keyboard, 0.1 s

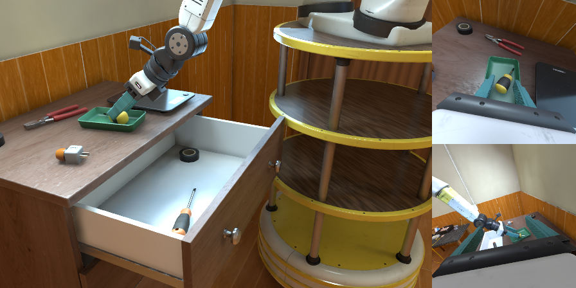R -106 75 1112, -40 19 -90, -91 6 42, 110. L -243 335 873, -68 69 24, 34 1 94, 50. Camera 547, 0 44 90, 100 0 0

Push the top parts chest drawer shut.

L> d12 r11 s5 j1 x3
